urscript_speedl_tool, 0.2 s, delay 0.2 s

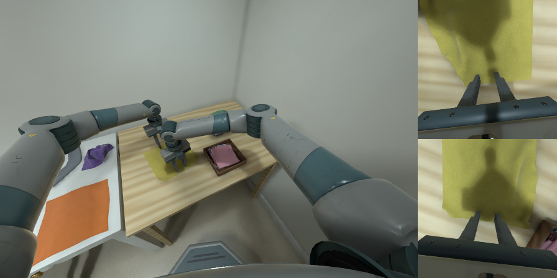R -149 641 396, 0 100 0, 78 0 62, 40. L -274 642 555, 0 100 0, -78 0 -62, 40. Base. Camera 658, 0 73 68, 100 0 0

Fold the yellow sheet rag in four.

speedl(in_tool([0.000, -0.001, 0.004, 0.00, 0.00, 0.00]), a=5) # right
rq_move(175) # right
speedl(in_tool([-0.002, 0.002, 0.009, 0.00, 0.00, 0.00]), a=5) # left
rq_move(175) # left
set_base([0.000, 0.000, 0.00])
